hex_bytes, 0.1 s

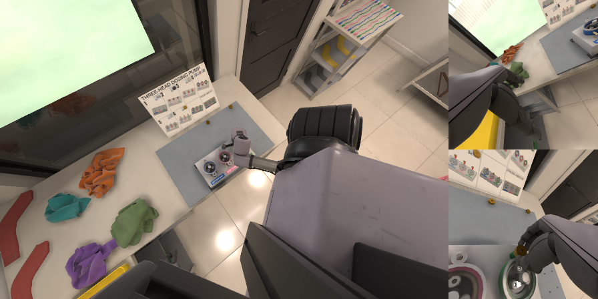R 61 819 330, 0 100 0, -3 0 100, 18, tips 14 30 124, 22 64 125, 5 62 125, -11 40 59, -27 38 54. L -164 710 -249, 0 100 0, 78 0 -63, 96, tips 15 12 123, 26 -105 124, 5 -106 125, -16 -106 122, -40 -102 103. Base. Camera 1732, 0 95 31, 100 0 0

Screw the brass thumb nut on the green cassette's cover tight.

7FE7FD8047FF802917F6C800800800800800800800800800800800800800800800800800800800800800000800800800800800800800800800800800800800800800800800800
